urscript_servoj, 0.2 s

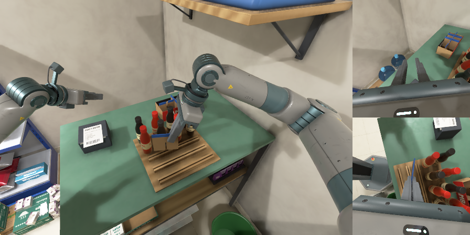R joints 73 29 -63 119 -92 92 -6, 508 -20 1034, -1 37 -93, 100 2 0, 2. L joints 49 52 -37 113 -130 65 27, 738 287 1067, 77 -29 -57, -34 -94 1, 27. Torso joints 729. Base. Head -5 42. Camera 139 -6 1461, 74 -6 -67, -8 -100 0
servoj([1.2775, 0.5047, -1.0965, 2.0695, -1.6140, 1.6031, -0.0970]) # right
rq_move(251) # right
servoj([0.8601, 0.9008, -0.6517, 1.9787, -2.2743, 1.1327, 0.4646]) # left
rq_move(201) # left
set_torso([0.729])
set_base([0.000, 0.000, 0.0000])
set_head([-0.0802, 0.7300])

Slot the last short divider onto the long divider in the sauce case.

servoj([1.3628, 0.3767, -1.1116, 2.0826, -1.7106, 1.6398, 0.3741]) # right
rq_move(255) # right
set_head([-0.0792, 0.7294])
